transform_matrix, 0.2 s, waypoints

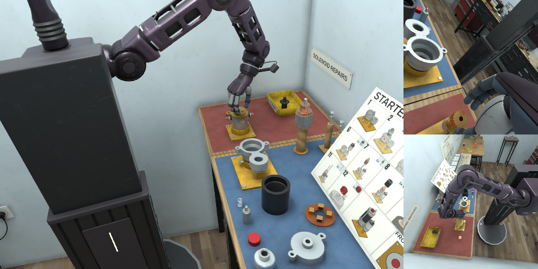R 75 -501 129, 0 0 -100, -41 91 0, 34, tips 12 16 104, 20 63 106, 5 63 105, -8 34 55, -18 33 50. Base. Camera -776 -179 645, 81 -16 -56, -27 -96 -11
matrix: -0.913 -0.409 0.005 0.075 -0.409 0.913 0.001 -0.501 -0.005 -0.001 -1.000 0.129; gripper: 0.034; thumb: 0.012 0.016 0.104; index: 0.020 0.063 0.106; middle: 0.005 0.063 0.105; ring: -0.008 0.034 0.055; little: -0.018 0.033 0.050
base: 0.000 0.000 0.000

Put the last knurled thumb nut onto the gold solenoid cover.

matrix: -0.557 -0.830 0.004 0.075 -0.830 0.557 -0.004 -0.501 0.001 -0.005 -1.000 0.133; thumb: 0.013 0.016 0.104; ring: -0.008 0.034 0.056; little: -0.017 0.033 0.050
